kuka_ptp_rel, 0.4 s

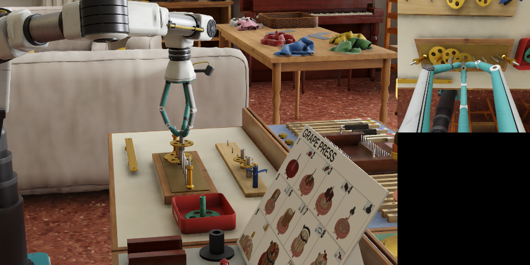R joints 117 56 -115 103 -81 80 -10, 521 -245 140, 0 0 -100, -60 -80 0, 9, tips 0 -12 199, 10 5 199, -9 5 199. Torso joints 254. Camera 84 -1964 616, 26 93 -26, 96 -28 -2

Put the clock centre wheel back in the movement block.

PTP_REL {A1 -0.45, A2 0.02, A3 -0.13, A4 0.03, A5 -0.35, A6 -0.46, A7 0.05}
GRIP(0.0)
